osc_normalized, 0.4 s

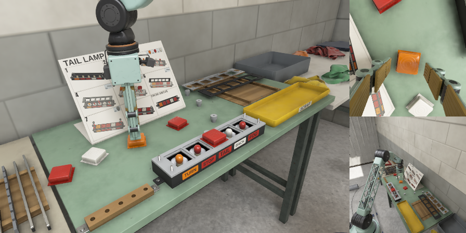R 884 -16 61, 0 0 -100, -36 93 0, 79. Base. Camera 606 619 444, 19 -86 -46, -98 -19 -5

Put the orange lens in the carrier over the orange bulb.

[-0.003, 0.004, -0.158, 0.000, 0.000, 0.000, 0.16, 0.000, 0.000, 0.000]
